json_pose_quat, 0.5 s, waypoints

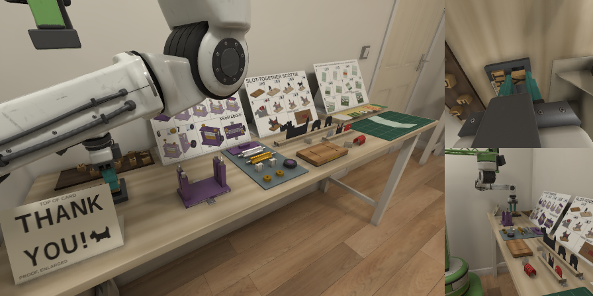R 600 204 61, 0 0 -100, -100 6 0, 29. Base. Camera 9 172 414, 76 -46 -46, -54 -84 -4
{"arm": {"position": [0.600, 0.204, 0.061], "rotation": [0.002, 0.684, -0.729, -0.001], "gripper": 0.029}, "base": [0.000, 0.000, 0.000]}

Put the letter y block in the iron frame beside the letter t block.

{"arm": {"position": [0.599, 0.205, 0.046], "rotation": [-0.040, 0.680, -0.731, 0.043], "gripper": 0.021}}
